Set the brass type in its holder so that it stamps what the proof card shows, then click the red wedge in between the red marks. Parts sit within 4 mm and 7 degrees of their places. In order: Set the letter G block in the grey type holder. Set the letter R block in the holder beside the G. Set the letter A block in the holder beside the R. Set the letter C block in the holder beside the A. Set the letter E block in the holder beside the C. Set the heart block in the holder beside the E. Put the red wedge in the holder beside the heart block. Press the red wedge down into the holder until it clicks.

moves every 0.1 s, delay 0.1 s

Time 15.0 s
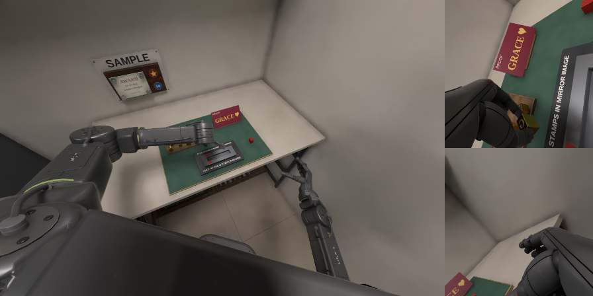C554 R570638326438510578578494563081t513490603i518589604m503590605r489590602l476588586e569623205 L480637357475597504484500401009t513476604i513446605m505462552r491465547l482465543e414581310

L521497494499483500500e551445531
L528498493499481501500e564453525
L539499490499475501500e583456519
L546500489500472501500e592463511
L545501489501473500500e584476501
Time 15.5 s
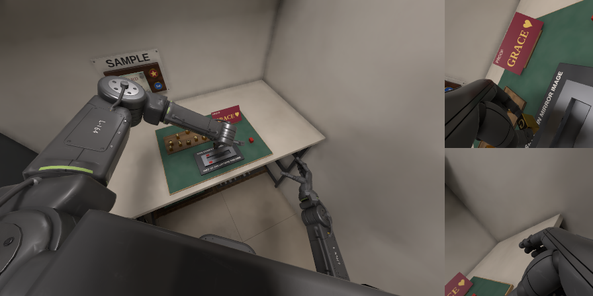C554 R570638326438510578578494563081t513490603i518589604m503590605r489590602l476588586e569623205 L492638354474597495514499401009t513476604i513446605m506462552r491465547l482465543e438557324

L537503490501479500500e565490495
L525504492500485500500e543498494
L514504495500491500500e526501495
L506502497t500491498r500499499
hold
